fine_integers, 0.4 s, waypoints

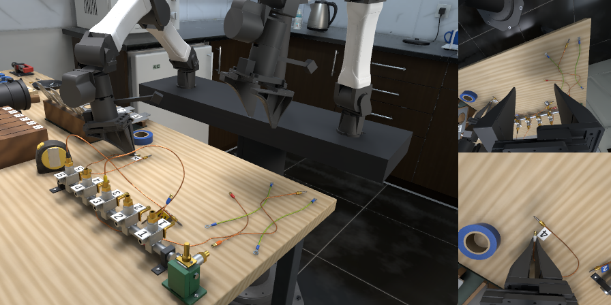R 479 -93 13, -5 18 -98, 83 55 5, 5. L 355 199 149, 21 -7 -97, 31 95 0, 75. Camera 1013 584 419, -74 -52 -43, -60 80 6
47858,-9255,1329,-14155,-26508,-1991,499,35460,19925,14949,4569,28820,-519,7500

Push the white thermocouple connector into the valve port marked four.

51145,-7591,4195,-11523,-29929,-4267,0,35442,19912,14954,4590,28818,-520,7500
